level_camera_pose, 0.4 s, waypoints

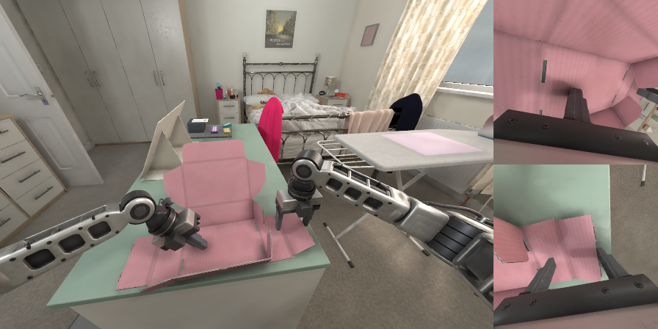R 137 416 328, -3 100 -1, 98 3 18, 78. L -127 443 278, 53 84 11, 83 -54 15, 0. Base. Head -8 32. Camera 459, 0 53 85, 100 0 0
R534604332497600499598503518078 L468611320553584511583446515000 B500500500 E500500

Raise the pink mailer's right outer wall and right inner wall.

R528598331494600500598506519080 L468613319552585510583447515001
